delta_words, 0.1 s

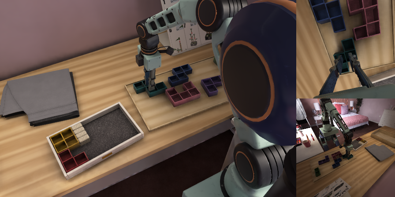R -7 827 801, 0 100 1, 41 1 -91, 24. Camera 876, -1 76 65, 100 2 0

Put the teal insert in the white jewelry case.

R down 7 tipaway 0
